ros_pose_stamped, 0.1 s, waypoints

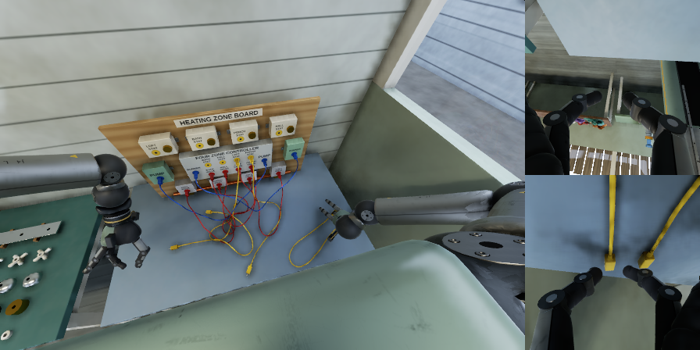R 334 -446 32, 34 -47 -82, 84 54 4, 25, tips 0 -22 145, 23 102 129, 0 21 147, -23 103 129. L 324 350 183, -57 15 -81, -14 -99 -8, 25, tips 0 22 145, 23 -102 129, 0 -21 146, -23 -100 131. Base. Camera 126 -19 775, 58 -15 -80, -24 -97 0
right_pose: {position: {x: 0.3336, y: -0.4457, z: 0.0321}, orientation: {x: 0.463, y: 0.833, z: -0.129, w: 0.274}}
right_gripper: {position: 0.0251}
right_thumb: {thumb_x: 0.0000, thumb_y: -0.0220, thumb_z: 0.1447}
right_index: {index_x: 0.0230, index_y: 0.1022, index_z: 0.1291}
right_middle: {middle_x: 0.0000, middle_y: 0.0208, middle_z: 0.1466}
right_ring: {ring_x: -0.0230, ring_y: 0.1027, ring_z: 0.1291}
left_pose: {position: {x: 0.3242, y: 0.3496, z: 0.1829}, orientation: {x: -0.949, y: 0.054, z: 0.306, w: 0.062}}
left_gripper: {position: 0.0251}
left_thumb: {thumb_x: 0.0000, thumb_y: 0.0220, thumb_z: 0.1451}
left_index: {index_x: 0.0230, index_y: -0.1024, index_z: 0.1293}
left_middle: {middle_x: 0.0000, middle_y: -0.0209, middle_z: 0.1465}
left_ring: {ring_x: -0.0230, ring_y: -0.1004, ring_z: 0.1312}
base: {forward: 0.0000, left: 0.0000, turn_left: 0.000}

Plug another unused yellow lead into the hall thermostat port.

right_pose: {position: {x: 0.3317, y: -0.4452, z: 0.0221}, orientation: {x: 0.467, y: 0.831, z: -0.131, w: 0.273}}
right_gripper: {position: 0.0252}
right_thumb: {thumb_x: 0.0000, thumb_y: -0.0218, thumb_z: 0.1444}
right_index: {index_x: 0.0230, index_y: 0.1020, index_z: 0.1299}
right_middle: {middle_x: 0.0000, middle_y: 0.0202, middle_z: 0.1465}
right_ring: {ring_x: -0.0230, ring_y: 0.1023, ring_z: 0.1293}
left_pose: {position: {x: 0.3249, y: 0.3495, z: 0.1837}, orientation: {x: -0.949, y: 0.054, z: 0.305, w: 0.062}}
left_gripper: {position: 0.0254}
left_thumb: {thumb_x: 0.0000, thumb_y: 0.0223, thumb_z: 0.1450}
left_index: {index_x: 0.0230, index_y: -0.1022, index_z: 0.1293}
left_middle: {middle_x: 0.0000, middle_y: -0.0210, middle_z: 0.1466}
left_ring: {ring_x: -0.0230, ring_y: -0.1032, ring_z: 0.1285}
base: {forward: -0.0001, left: 0.0000, turn_left: 0.000}
